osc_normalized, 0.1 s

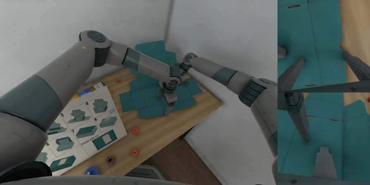R 658 -97 819, -20 55 -81, 93 37 1, 0. L 539 -106 822, 5 2 -100, -93 -36 -5, 111. Base. Head 5 53. Camera 127 5 1481, 60 5 -80, 9 -100 0

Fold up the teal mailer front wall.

[0.000, 0.000, 0.000, 0.000, 0.000, 0.000, 1.00, 0.003, 0.001, 0.004, 0.000, 0.000, 0.000, -0.72, 0.000, 0.000, 0.000, 0.000, 0.000]
